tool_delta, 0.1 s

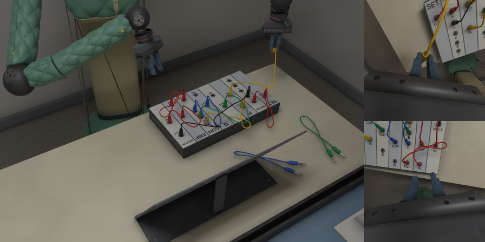R -99 904 1217, 29 93 -23, -62 0 -79, 29. L 380 904 1367, 1 99 -13, -100 1 3, 13. Camera 1938, 0 70 72, 100 0 0

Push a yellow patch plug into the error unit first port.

R500500500 L533531478504520485487
